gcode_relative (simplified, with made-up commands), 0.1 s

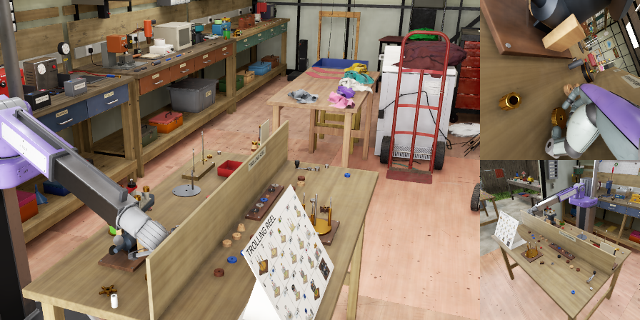R 765 -93 -1, 32 12 -94, -35 94 0, 18, tips 17 22 105, 17 75 105, 6 36 86, -8 31 78, -18 32 70. Base. Camera 1447 -1315 907, -34 87 -36, 93 36 0

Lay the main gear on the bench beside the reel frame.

G91 G1 X0.0 Y0.0 Z0.0 A0.0 B0.0 C0.0 S14.6
M100 (index) -0.2 1.4 -0.5
